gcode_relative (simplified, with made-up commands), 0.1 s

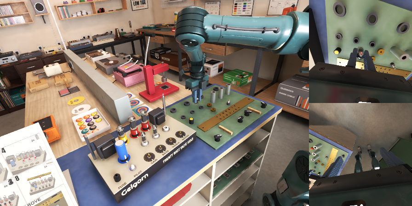R 481 -10 324, 0 0 -100, 0 -100 0, 110. L 287 518 88, 0 0 -100, 73 -69 0, 20. Base. Camera -475 520 542, 82 24 -52, 21 -97 -12

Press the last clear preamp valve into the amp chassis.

T2 G91 G1 X-18.2 Y11.2 Z4.7 A0.0 B-0.1 C0.5 S9.7
